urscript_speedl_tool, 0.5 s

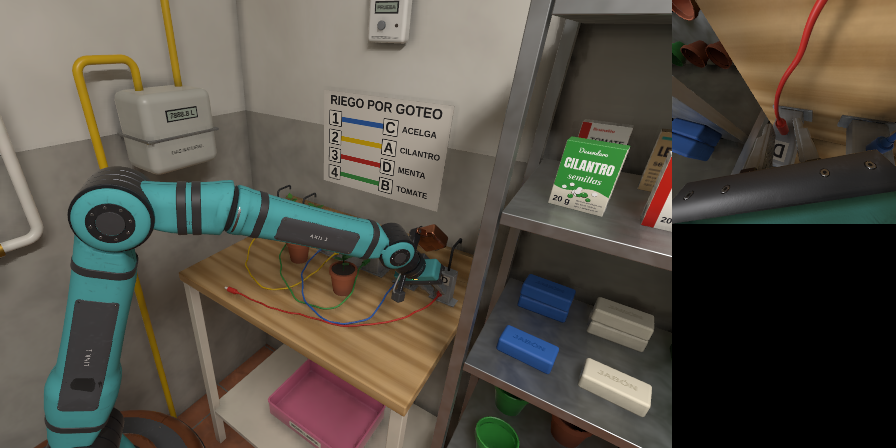R 275 597 787, 62 74 26, -73 42 53, 26. Camera 654, 1 46 89, 100 -2 0

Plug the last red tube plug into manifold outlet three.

speedl(in_tool([0.062, 0.123, -0.192, -0.42, -0.08, -0.36]), a=5)
rq_move(194)
